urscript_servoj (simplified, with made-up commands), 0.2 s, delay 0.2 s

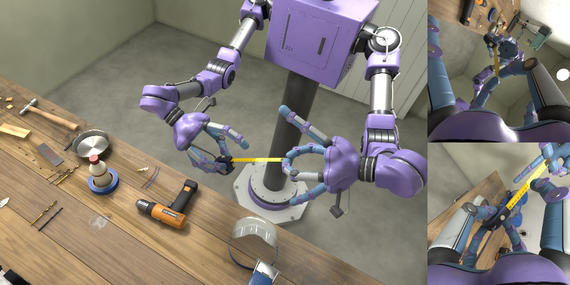R joints 63 -7 53 106 -126 54, 737 62 306, -7 89 -46, 96 19 22, 19, tips 0 -19 178, 96 0 181, 1 20 179, -52 -1 173. L joints 58 24 74 137 -130 -106, 699 226 408, 17 -91 -37, 97 8 23, 7, tips 0 13 163, 138 0 164, -2 -14 163, -139 0 164. Camera 1221 373 1070, -52 -38 -76, -60 80 2
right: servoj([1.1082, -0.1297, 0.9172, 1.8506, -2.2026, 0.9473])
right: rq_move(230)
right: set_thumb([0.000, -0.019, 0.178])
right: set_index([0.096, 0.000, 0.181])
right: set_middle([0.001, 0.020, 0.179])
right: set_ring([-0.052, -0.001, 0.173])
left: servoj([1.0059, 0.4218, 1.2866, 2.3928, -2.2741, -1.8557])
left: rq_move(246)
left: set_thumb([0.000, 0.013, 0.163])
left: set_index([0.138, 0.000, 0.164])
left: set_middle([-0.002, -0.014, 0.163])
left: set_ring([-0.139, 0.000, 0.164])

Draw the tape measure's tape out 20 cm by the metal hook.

right: servoj([1.1069, -0.1237, 0.9122, 1.8716, -2.1958, 0.9366])
right: rq_move(250)
right: set_thumb([-0.001, 0.007, 0.161])
right: set_middle([-0.004, -0.020, 0.149])
right: set_ring([-0.026, -0.003, 0.166])
left: servoj([1.0095, 0.5002, 1.2137, 2.5116, -2.2746, -1.9150])
left: rq_move(255)
left: set_thumb([0.000, 0.011, 0.161])
left: set_middle([0.001, -0.009, 0.160])
left: set_ring([-0.142, 0.000, 0.161])
